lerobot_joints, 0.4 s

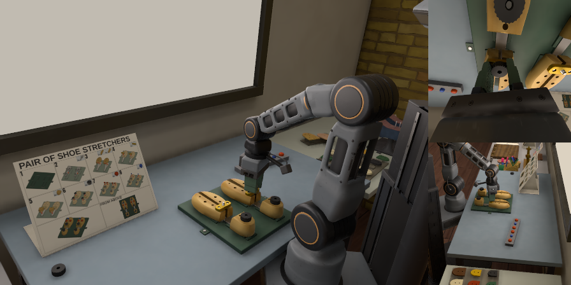R joints 55 -12 138 0 55 152, 213 -216 77, 0 0 -100, 45 89 0, 28. Torso joints 327. Base. Camera 306 690 600, 3 -92 -40, -100 -6 5
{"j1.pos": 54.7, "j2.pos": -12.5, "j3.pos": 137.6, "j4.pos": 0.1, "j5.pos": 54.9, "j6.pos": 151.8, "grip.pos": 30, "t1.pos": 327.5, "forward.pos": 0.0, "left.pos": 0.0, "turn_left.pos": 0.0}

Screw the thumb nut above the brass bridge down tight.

{"j1.pos": 54.7, "j2.pos": -12.5, "j3.pos": 137.6, "j4.pos": 0.1, "j5.pos": 54.9, "j6.pos": 170.5, "grip.pos": 46, "t1.pos": 327.5, "forward.pos": 0.3, "left.pos": 0.0, "turn_left.pos": 0.0}
